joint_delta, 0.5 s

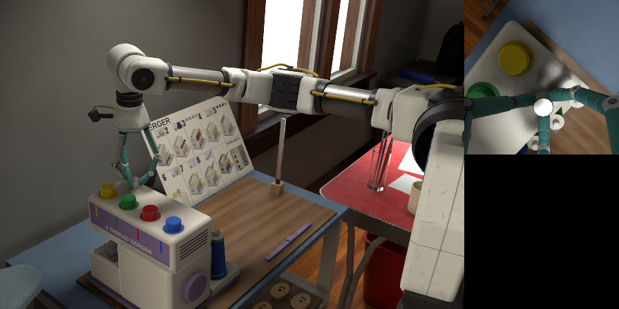R joints 83 21 -72 74 78 -103 144, 691 -103 1057, 1 -1 -100, -5 -100 1, 19, tips 0 -15 197, 17 5 198, -11 10 199. Torso joints 427. Base. Camera 67 786 1668, 35 -83 -44, -91 -41 4

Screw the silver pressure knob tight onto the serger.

R499497504492498498531487t500499500i502499500m501500501 B500500500
